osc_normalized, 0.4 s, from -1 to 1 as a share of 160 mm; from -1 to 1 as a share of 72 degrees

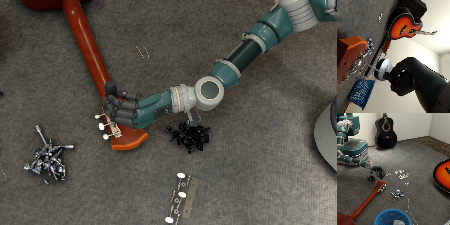R 597 -492 163, 47 -87 -16, 88 45 13, 19, tips 4 28 123, 21 61 125, 4 63 126, -13 63 123, -27 63 109. Camera 823 -86 1004, -34 -33 -88, -80 60 8

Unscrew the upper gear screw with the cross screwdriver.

[0.037, -0.003, -0.005, 0.010, 0.085, -0.460, 0.92, -0.010, -0.001, 0.002, 0.000, 0.000, 0.000, 0.000, 0.000, 0.000, 0.001, -0.010, -0.004, 0.000, 0.000, 0.000]
